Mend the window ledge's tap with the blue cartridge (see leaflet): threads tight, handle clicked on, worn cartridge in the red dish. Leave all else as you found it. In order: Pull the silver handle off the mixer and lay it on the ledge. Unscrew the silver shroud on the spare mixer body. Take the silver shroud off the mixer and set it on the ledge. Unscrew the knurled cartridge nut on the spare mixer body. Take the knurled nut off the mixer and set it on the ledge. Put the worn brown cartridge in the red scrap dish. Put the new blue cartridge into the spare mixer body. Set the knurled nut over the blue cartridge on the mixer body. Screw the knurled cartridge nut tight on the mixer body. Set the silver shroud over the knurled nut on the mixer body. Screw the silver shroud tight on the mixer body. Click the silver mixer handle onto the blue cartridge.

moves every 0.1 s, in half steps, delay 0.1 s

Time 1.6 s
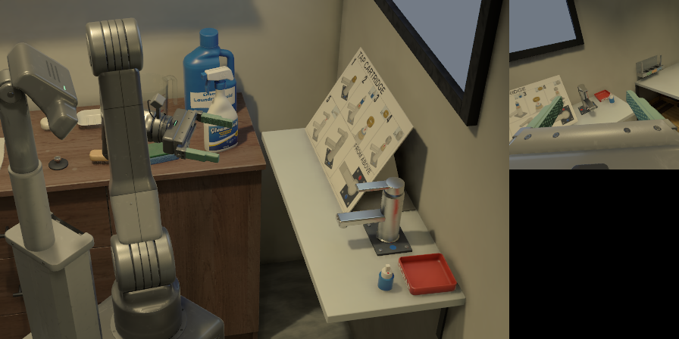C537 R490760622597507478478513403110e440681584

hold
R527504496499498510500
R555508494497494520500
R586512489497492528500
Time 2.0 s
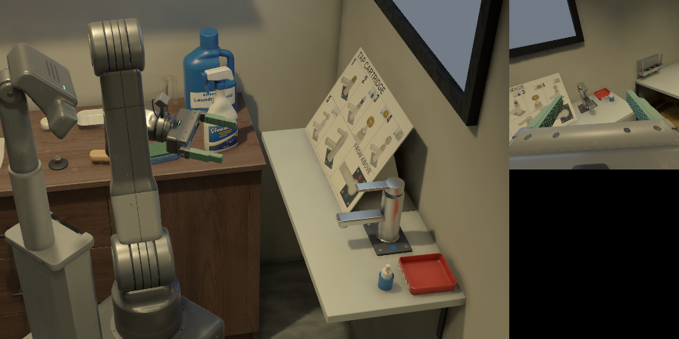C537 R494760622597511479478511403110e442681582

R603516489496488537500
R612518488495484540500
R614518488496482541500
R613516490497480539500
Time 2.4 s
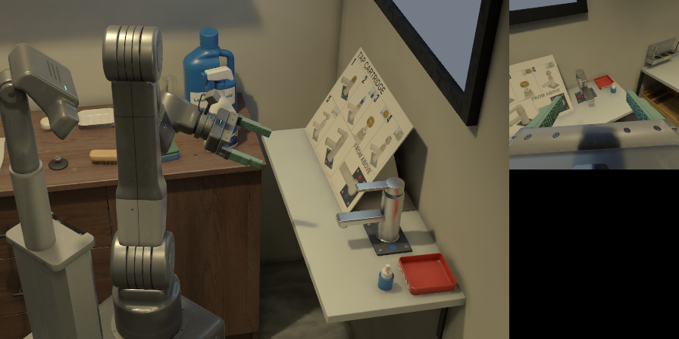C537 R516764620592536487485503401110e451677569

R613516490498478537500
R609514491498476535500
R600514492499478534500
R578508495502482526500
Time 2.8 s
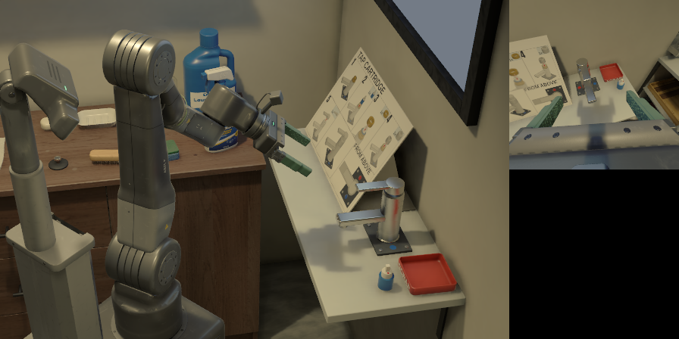C537 R540768618580560499500499400110e455675559

R554504497502486518500
R528500499
hold
hold
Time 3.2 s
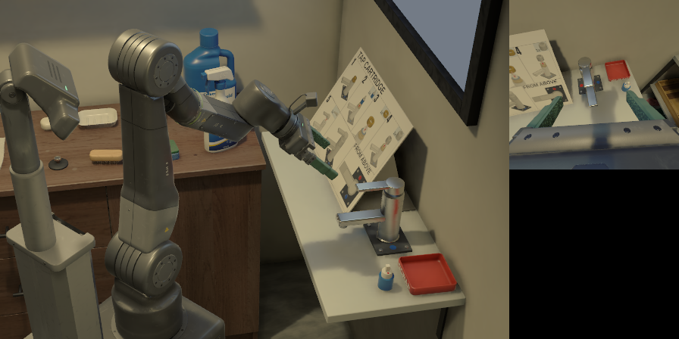C537 R550769617572569506508500400110e458676559

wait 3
R498500499
hold
R499500497
hold
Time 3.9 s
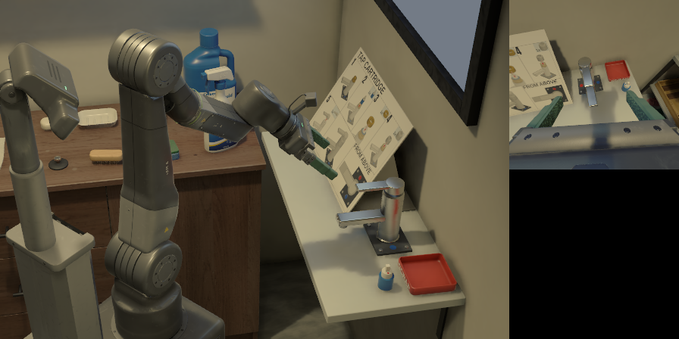C537 R550769617573569506508500400110e458676559

R498500499
hold
R511506504500500500460
R535518510
R562534517
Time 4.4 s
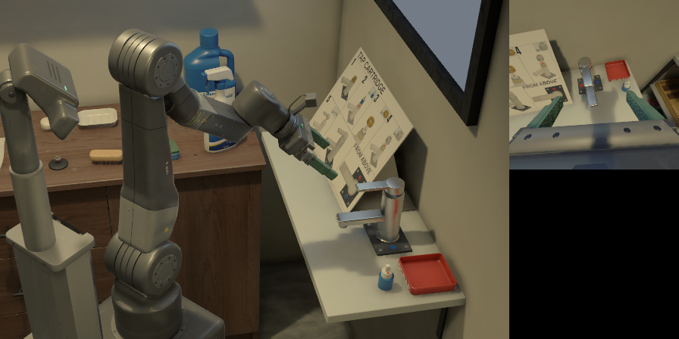C537 R550769617573569506508500400110e459676559

R585548523
R598556527500498500500
R602558529
R600558528500498500500
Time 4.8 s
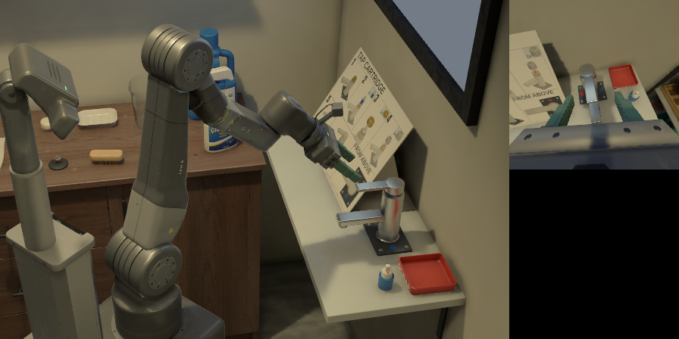C537 R567779622572569506508500400070e473680572

R595556526
R578546520
R553536512
R528522503501498498460
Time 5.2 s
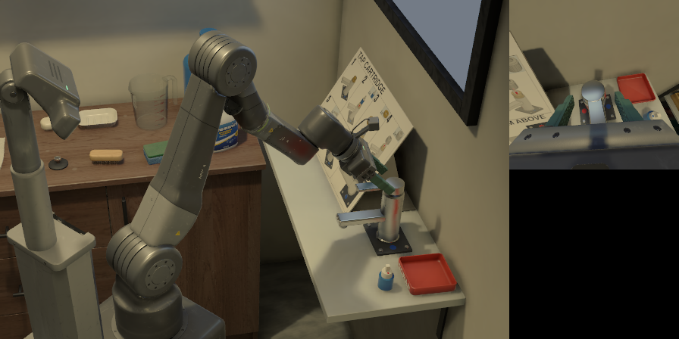C537 R587791627572569506509500400070e492689583

R511508499501498498460
R500498500500500500460
R497498501
R497498501500500500460
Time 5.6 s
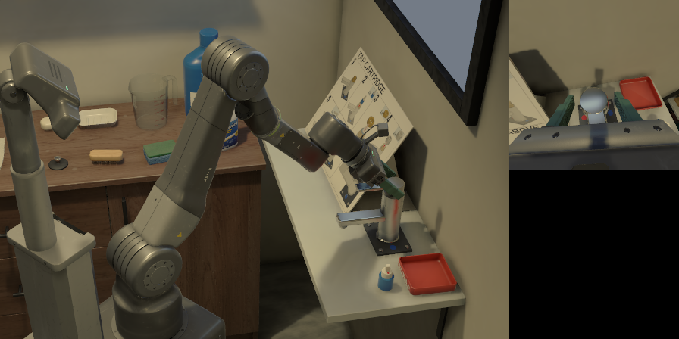C537 R591794628572569507509500400058e496692584

R498500499500500500490
R498500499500500500490
R498500499500500500490
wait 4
R498492499
R498486499
R498478499
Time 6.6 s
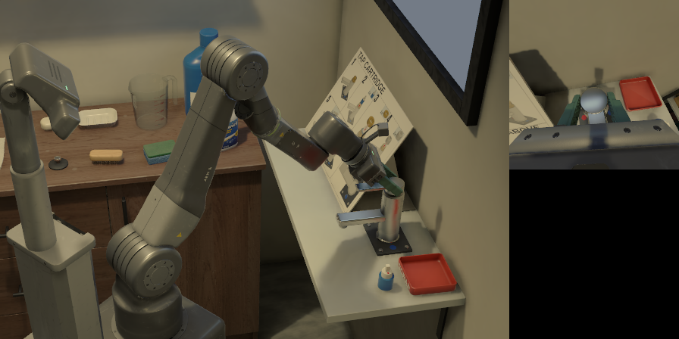C537 R591794628572569507509500400045e496692585

R498468499
R498464499
R498470499
R498480499
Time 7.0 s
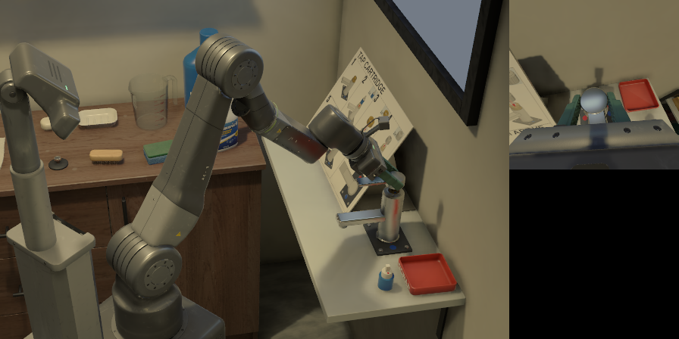C537 R592789628572569507509500400045e493690583

hold
hold
hold
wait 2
R496496499
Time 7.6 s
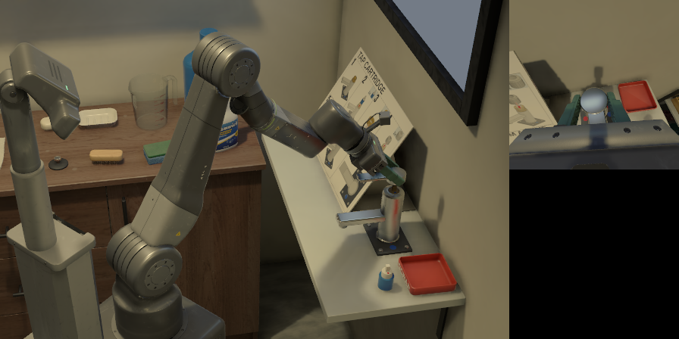C537 R592787628572569506509500400045e492689583

R496494499
hold
hold
hold
R474500514
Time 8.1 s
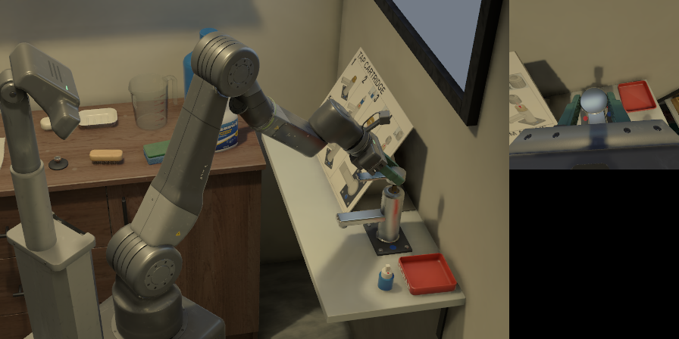C537 R591786628572569506509500400045e492689583

R448504533
R421504551500502500500
R405508562
R394510569500502500500
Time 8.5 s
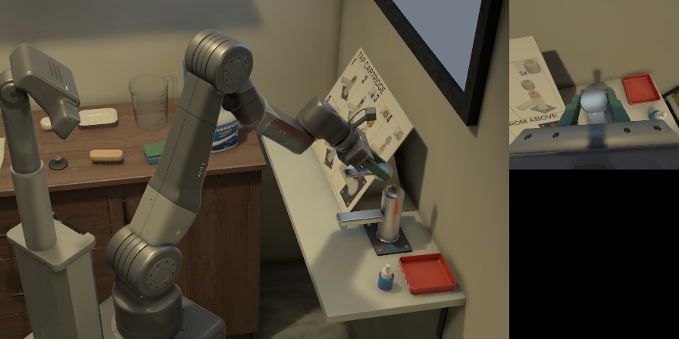C537 R582787634572569506509500400045e487688585

R394518569500502500500
R403538562
R419566552500502500500
R448596535
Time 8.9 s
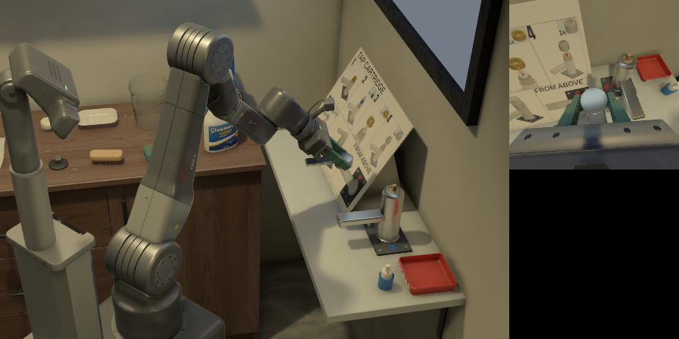C537 R560792649572569505507500400045e479689594

R473616518501502503500
R490622503
R497614497
R499590496
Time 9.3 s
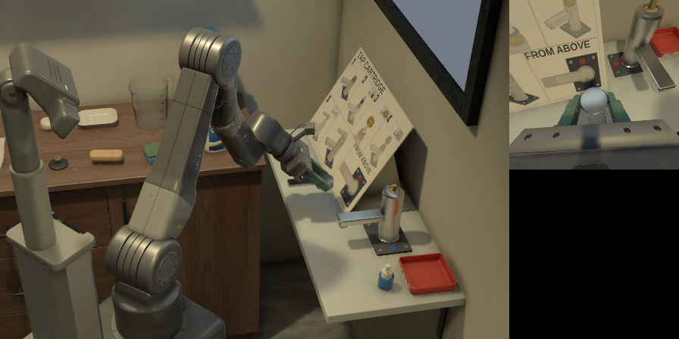C537 R553815655572569504506500400045e485700609

R499564497
R499542497
R499528497
R499514497
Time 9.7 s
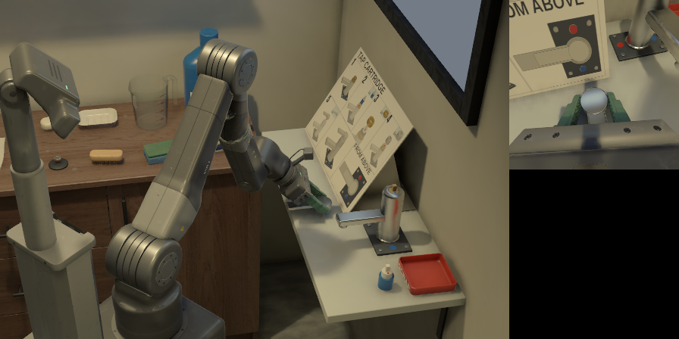C537 R553831654572569504506500400045e492709616

hold
hold
R498502499500500500525
hold
hold
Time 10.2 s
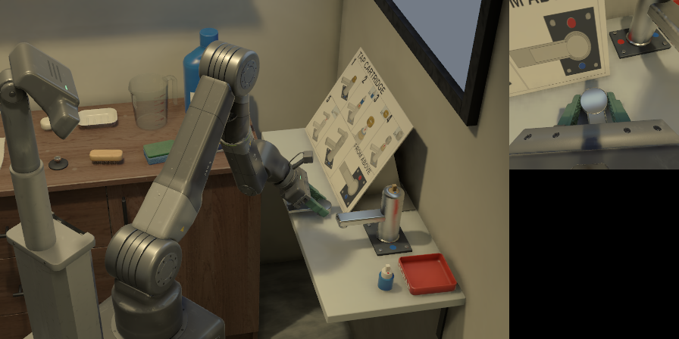C537 R553833654572569504506500400045e493710617

hold
hold
hold
R494484498508508503500
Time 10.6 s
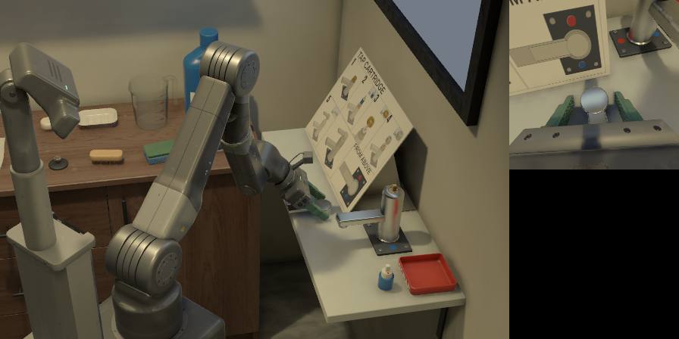C537 R553833654572569504506500400070e493711617

R486460497520520509500
R480436495534538518500
R484424490548558527500
R492424491557572532500
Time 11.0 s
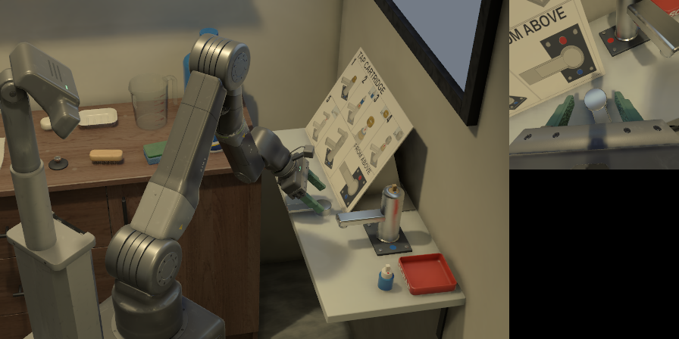C537 R550824654566575503484518403070e488704613

R501430490556582534500
R506436489552588535500
R506436487547592535500
R512438485543594534500
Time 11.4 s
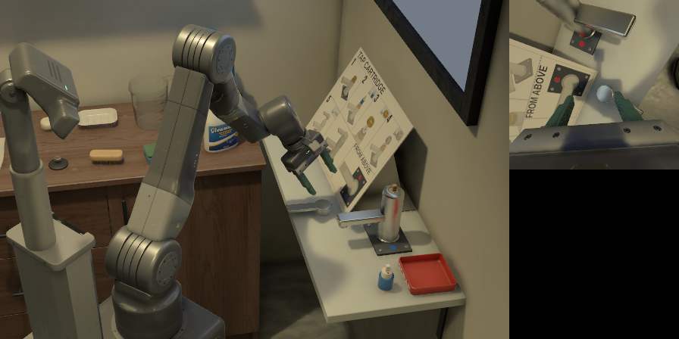C537 R551809652547588502427540444070e481694602

R517442482538598532500
R524446479532600530500
R532450475529602527500
R542454470526606524500
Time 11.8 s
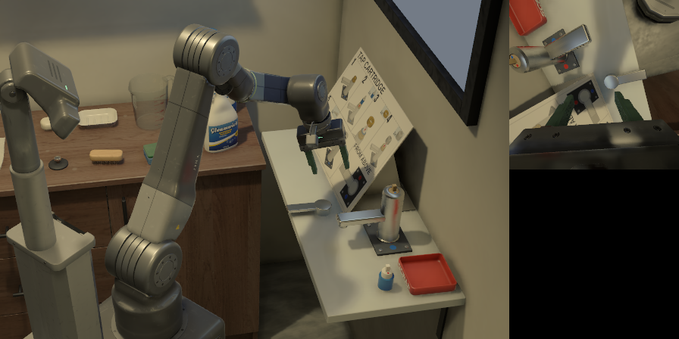C537 R555797648526596501405526519070e482690595

R552460465520608522500
R565468459516608520500
R575476454514610515500
R581480449510612514500
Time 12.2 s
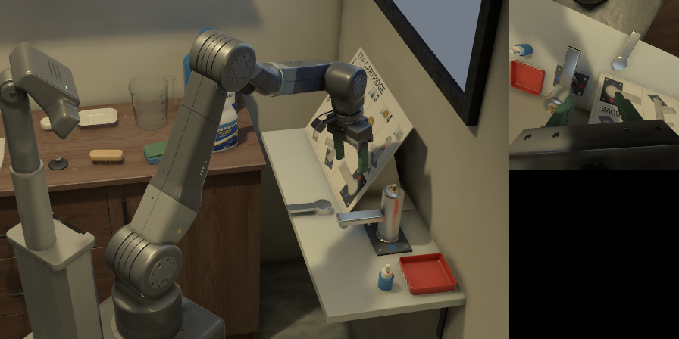C537 R568789640512599501448505585070e490692592

R583478450506612513500
R577486455505614510500
R562502462503614510500
R543522473502614507500
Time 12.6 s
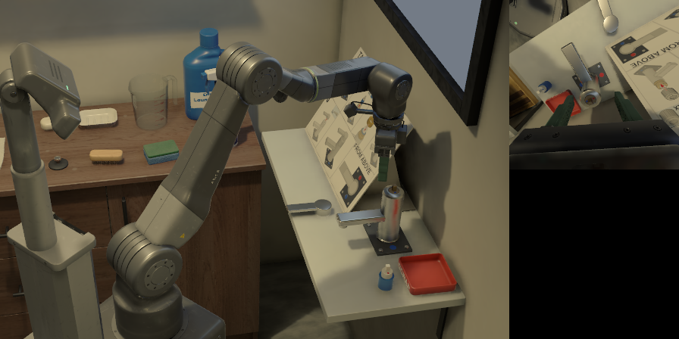C537 R585786630502600500529499596070e503698590

R525544483501614503500
R509558492500608500500
R501560498500598500500
R498552499500574500500
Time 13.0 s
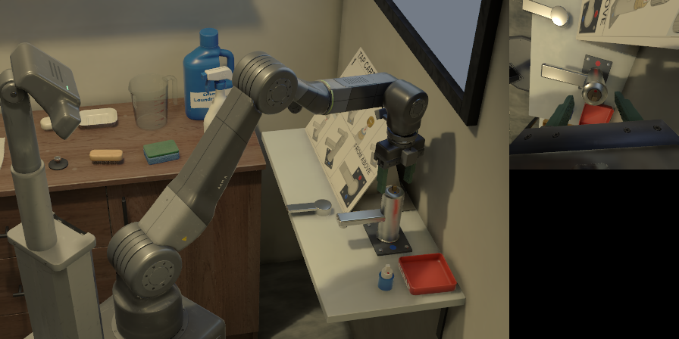C537 R590796627500600500590501544070e511704591

R496542499501544498500
R496528499501520498460
R497512501500506500460
R498502499500502500460
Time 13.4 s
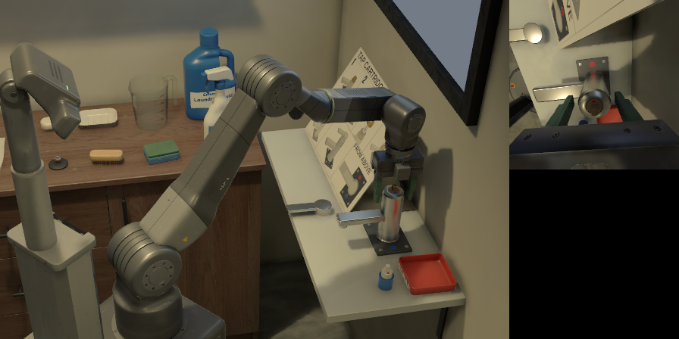C537 R590804627500600500599500516070e513706593

hold
R496498499500500500460
R496498499500500500490
R496498499500500500490
R496498499500500500490
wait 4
R496498499500456500500
R496498499500412500500
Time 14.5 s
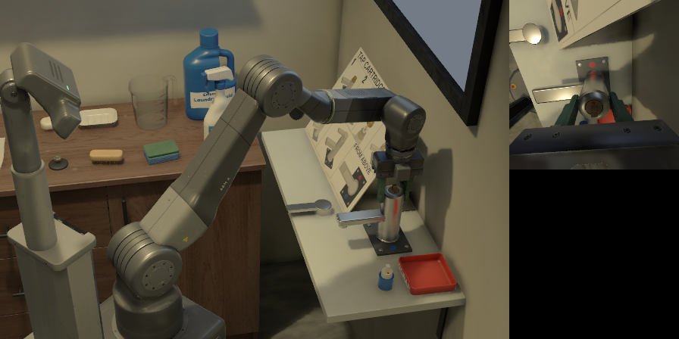C537 R590804627500600500599500515051e513706593

R496498499500392500500
R496498499500390500500
R498498499500392500500
R498498499500394500500
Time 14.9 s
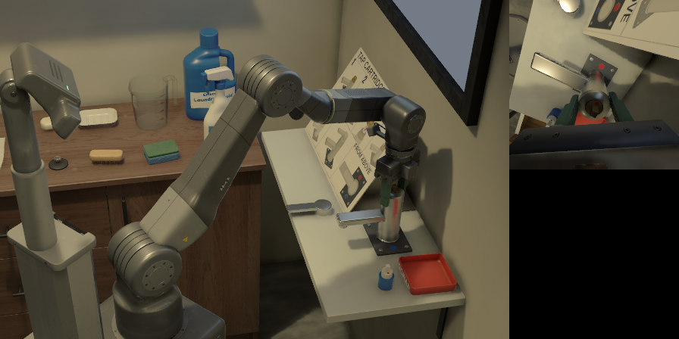C537 R590804627500600500565500576051e513706593

R498498499500394500500
R498498499500394500500
R498498499500394500500
R498498499500394500500
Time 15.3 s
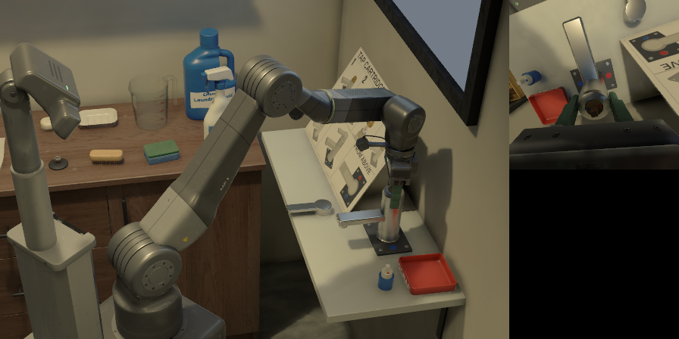C537 R590804627500600499491500600051e513706593

R498498499502392501500
R498498499502392501500
R497498501500394500500
R497498501500394500500
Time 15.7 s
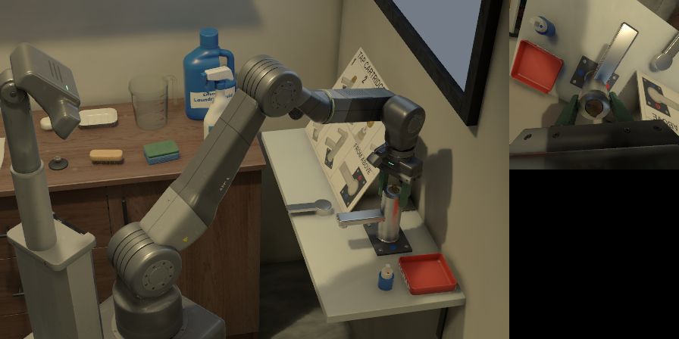C537 R590804627500600500423500563051e513706593

R497498501502394501500
R496498501500394500500
R496498499500394500500
R496498501500392500500
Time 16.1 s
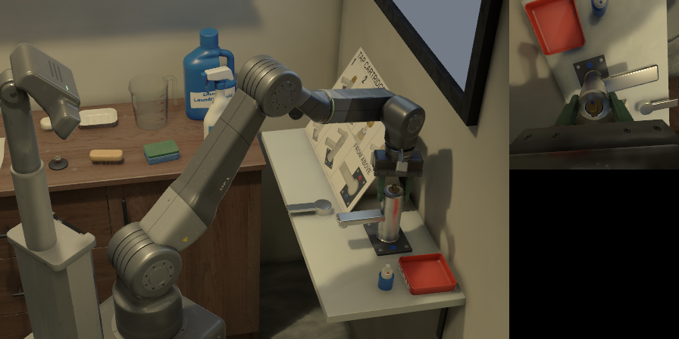C537 R590804627500600500400500490051e513706593

R496498501500392500500
R496498501500394500500
R496498501500394500500
R496498501500400500500
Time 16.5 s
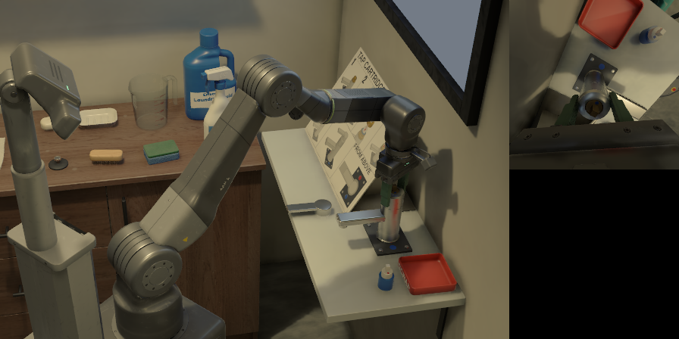C537 R590804627500600500437500422051e513706593

R496498499500438500500
R496498499500478500500
hold
hold
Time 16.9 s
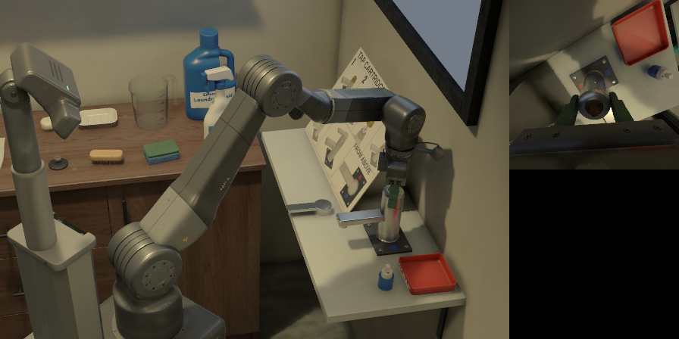C537 R590804627500600500480500402051e513706593

R496498501500500500514
hold
hold
hold
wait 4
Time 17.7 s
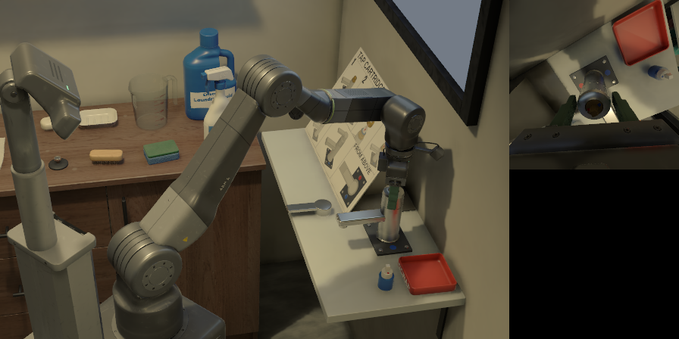C537 R590804627500600500480500402065e513706593

R498498499500508500500
R498498499500544500500
R498498499500582500500
R498498499500602500500
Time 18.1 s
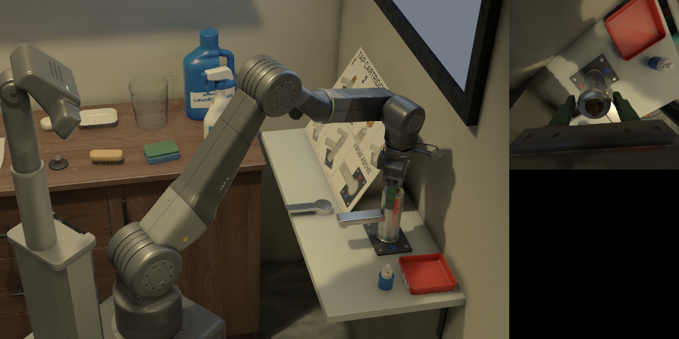C537 R590804628500600500459500409065e513706593

R498498499500606500500
R498500499500606500500
R498498499500606500500
R496498499500606500500
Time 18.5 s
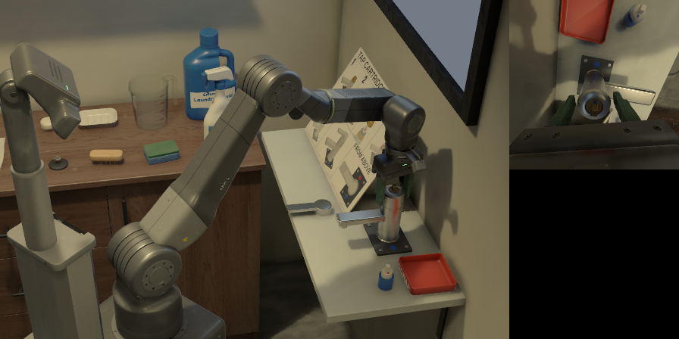C537 R590804628500600500407500464065e513706593

R496498499500606500500
R498498499500604500500
R498498499500604500500
R498498499500606500500
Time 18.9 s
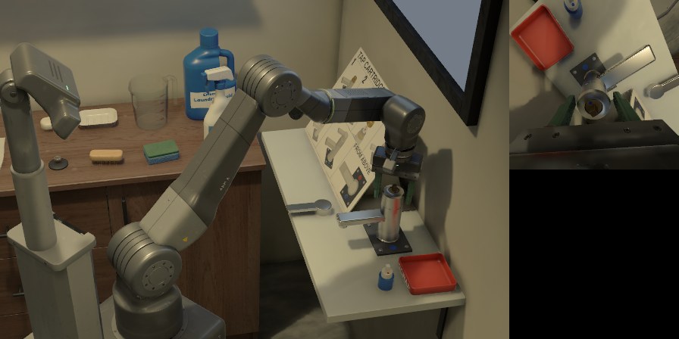C537 R590804627500600500408500540065e513706593

R498498499500606500500
R498500499500606500500
R498500499500606500500
R496498499500606500500
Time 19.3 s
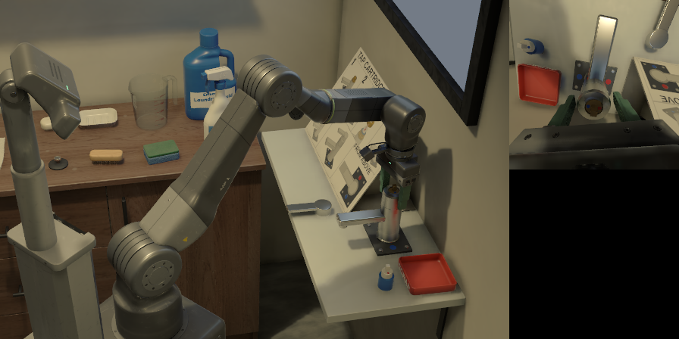C537 R590804627500600500464500593065e513706593

R496498499500606500500
R498498499500606500500
R498498499500606500500
R498498499500604500500
